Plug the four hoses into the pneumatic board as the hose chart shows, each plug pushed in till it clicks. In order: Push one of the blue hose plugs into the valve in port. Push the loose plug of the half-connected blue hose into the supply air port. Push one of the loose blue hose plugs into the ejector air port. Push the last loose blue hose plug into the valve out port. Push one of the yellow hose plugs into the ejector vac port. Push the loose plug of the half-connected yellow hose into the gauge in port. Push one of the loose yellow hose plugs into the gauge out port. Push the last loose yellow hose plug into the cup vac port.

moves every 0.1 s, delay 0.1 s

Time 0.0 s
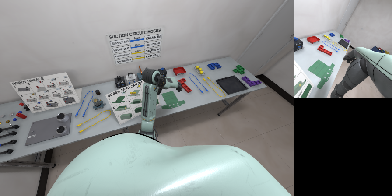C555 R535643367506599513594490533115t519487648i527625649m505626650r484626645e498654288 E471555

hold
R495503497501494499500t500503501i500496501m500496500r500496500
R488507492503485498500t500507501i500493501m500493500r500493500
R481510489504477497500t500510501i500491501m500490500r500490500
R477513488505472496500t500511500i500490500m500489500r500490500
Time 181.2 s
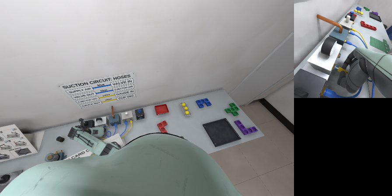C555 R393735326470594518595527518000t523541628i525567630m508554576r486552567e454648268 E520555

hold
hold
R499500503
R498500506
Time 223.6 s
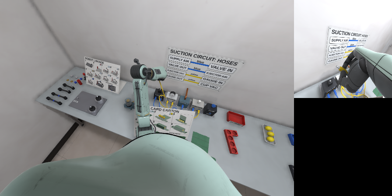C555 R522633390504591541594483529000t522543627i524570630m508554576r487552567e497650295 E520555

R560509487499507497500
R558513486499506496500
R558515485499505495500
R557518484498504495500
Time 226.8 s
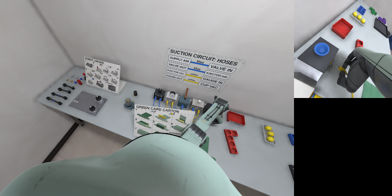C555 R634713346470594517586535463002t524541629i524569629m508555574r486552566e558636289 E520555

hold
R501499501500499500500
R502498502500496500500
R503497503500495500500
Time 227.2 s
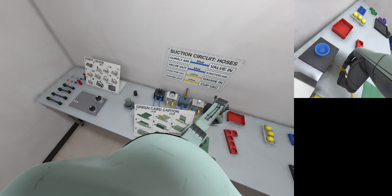C555 R634713347470594517587535464002t524541629i525569629m508554575r487552566e558636289 E520555

R503497504500495500500
R502498503500496500500
hold
hold
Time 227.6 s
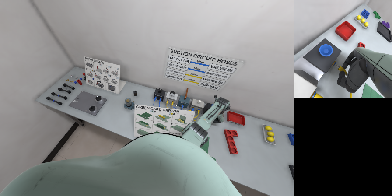C555 R635712348468594515589535470002t524541629i525569629m508554575r487552566e559634290 E520555

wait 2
R501501500499498501500
R501501500498497501500t499508497r500500501
R501500501
R501500503
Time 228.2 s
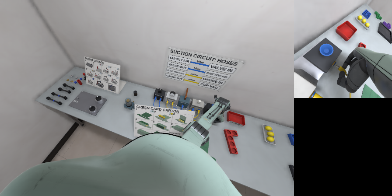C555 R635712348467594513589535472002t524541629i525569629m508554575r487552566e560633291 E520555

R501499503
R501499503
R501500504
R502500505
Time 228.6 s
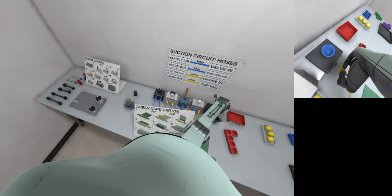C555 R636712349467594512589535472002t524541629i525569629m508554575r487552567e561631292 E520555

R502500505
R501500505
R501499503t499510496i502489493
Rt500512495i503487492
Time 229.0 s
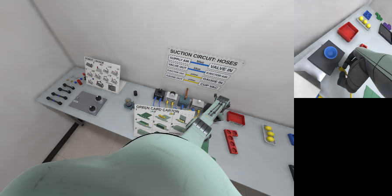C555 R636712351467594512589535472002t523541629i525569629m508554575r487552567e563629294 E520555

Rt501515493i503486490
Rt502517492i504484489
Rt502519490i502481487
R499499502t503520489i502480485
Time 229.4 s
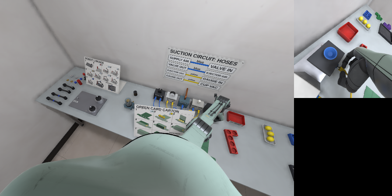C555 R636712351467594513589535472001t522542629i527569629m508554575r487552567e563629294 E520555

Rt503519490i504482487
Rt503516492i504484489
R501500502t502511494i503488492m500500499r500500499
R501500504t502512494i503487492
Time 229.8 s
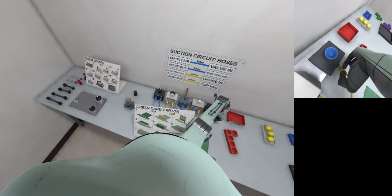C555 R636712351467594513589535472001t522541629i525569629m508554575r487552567e563629294 E520555

R502500506t502515492i503485490m500500501
R502500507t502517491i501483488m500500501r500500501
R502499508t503519490i502481487
R502499509t504521489i503480486
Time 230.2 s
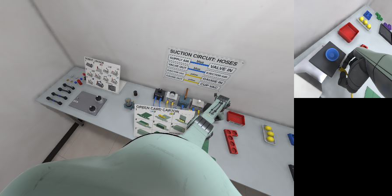C554 R637712352467594512589535472001t521541629i526569629m508554575r487552566e564626296 E520555

R503499510t505521489
R503499510
R502499510
R502499509t506522486i503481488
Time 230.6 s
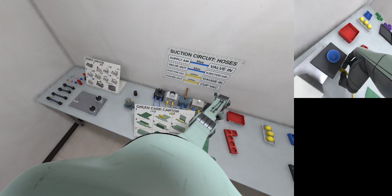C554 R638712354467594512589535471001t519542629i525569629m508554575r487552567e566622298 E520555

R501500507
hold
R501499506
R500500503
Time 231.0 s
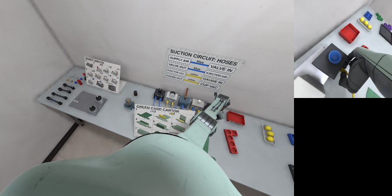C554 R638712355467594513589535471001t519542629i526569629m508554575r487552567e567621299 E520555

R498500499
R497500497
R497500496
R497500496
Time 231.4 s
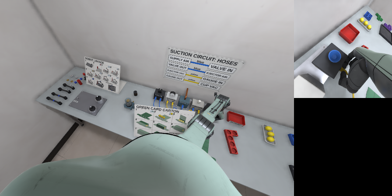C555 R637712353468594513589535472001t520542628i526570630m508554575r487552567e564625296 E520555

hold
hold
R500501499
R500501501t502516492i502484491
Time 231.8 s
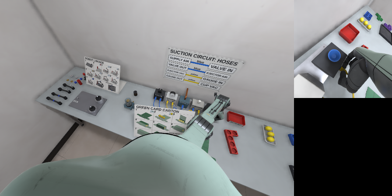C555 R637712353467594513589535472000t522543628i526570630m508554575r487552567e564626295 E520555

R500500501t501506497i500494497
Rt501500500i501500500
Rt501499500i501501500
hold
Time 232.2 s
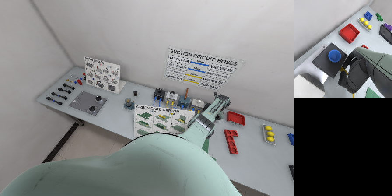C555 R637712354467594512589535472001t521542628i525570630m508554575r487552567e565625296 E520555

Rt501499500i500501500
Rt500497500i500503500
Rt500494500i499507500m500499504r500498503
Rt501493500m500499507r500497507
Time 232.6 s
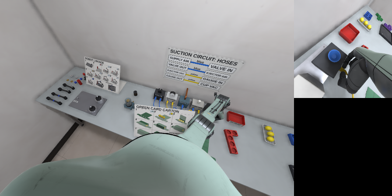C555 R637712353467594512589535472005t521539628i525573630m508554575r487552567e565625296 E520555

Rt501497500i499503500m500500507r500497508
Ri499500500m500500507r500498508
Rt500501500m500500506
Rm500499506r500500503
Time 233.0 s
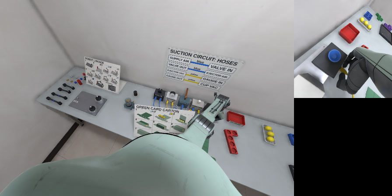C555 R637712353467594512589535472011t522535628i524577630m508553585r487548577e565625296 E520555

Rr500500502
hold
R500498500
R503488495
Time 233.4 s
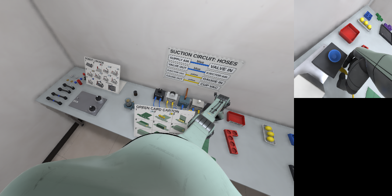C555 R637712353467594512589535472010t522535628i524577630m508553589r487548580e565625296 E520555

R505479491500500499500
R504481491501500495500
R502487492502500491500
R500490492503499488500
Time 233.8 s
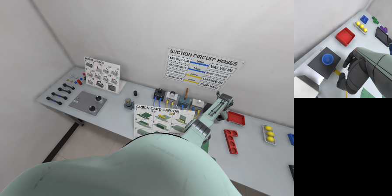C555 R639705350473595514591530472010t522535628i524577630m508553589r487548580e561631292 E520555

R500490493503499488500
R502489491503500487500t500497500i499504500
R505484485503500483500t500493500i499507500
R506481480503500480500t500491501i499508500
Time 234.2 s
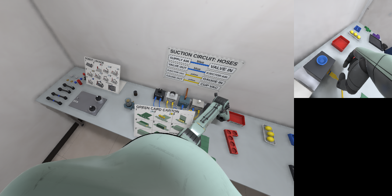C555 R641699346492598518596513474013t522534628i523579630m508553589r487548580e552642285 E520555

R509476474503500479500t500494500
R514468465501501478500
R518462460499501482500
R521461459498502488500
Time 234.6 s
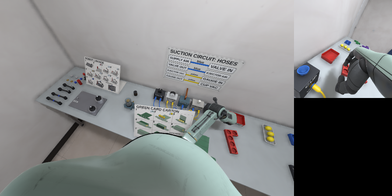C555 R647687333523595520595483473023t522527628i523586630m508553589r487548580e540653273 E520555

R522462461497502493500
R521466465496502497500
R517471471497502499500
R512478479498502500500
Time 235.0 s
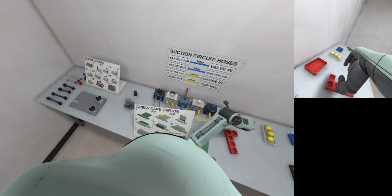C555 R656671317531594516592474472023t522527628i523586630m508553589r487548580e540654268 E520555

R508486487
hold
R500500499499500500500
hold
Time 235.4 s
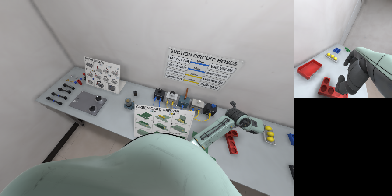C555 R659666312531594514592474471023t522527628i523586630m508553589r487548580e544653267 E520555

R500500500
hold
hold
hold
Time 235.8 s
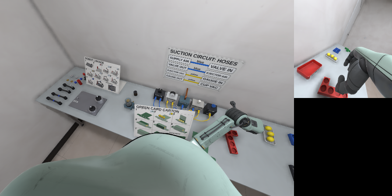C555 R659666312531594514592474471023t522527628i523586630m508553589r487548580e544653267 E520555

hold
hold
hold
hold
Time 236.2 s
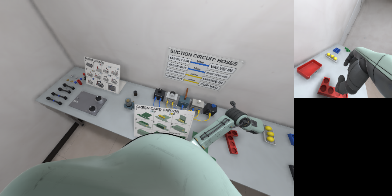C555 R659666312531594514592473471023t522527628i523586630m508553589r487548580e544653267 E520555

done
